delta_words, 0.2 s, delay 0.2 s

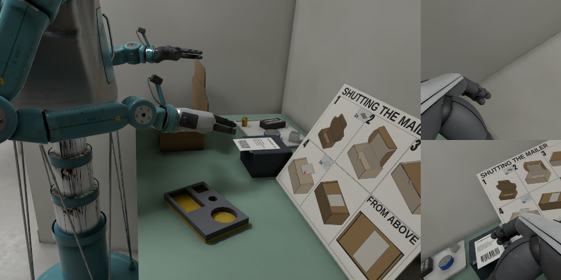R 17 332 866, 34 41 85, 93 2 -38, 96, tips 15 -12 123, 21 106 124, 4 106 125. L -73 233 1309, 69 -12 -71, -72 -16 -68, 96, tips 15 12 123, 21 -106 124, 4 -106 125. Base. Camera 476, 2 40 92, 100 -4 0

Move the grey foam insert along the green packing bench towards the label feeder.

R right 1 down 55 near 92 tipnear 27 ccw 8 tipleft 1t500500500 L right 0
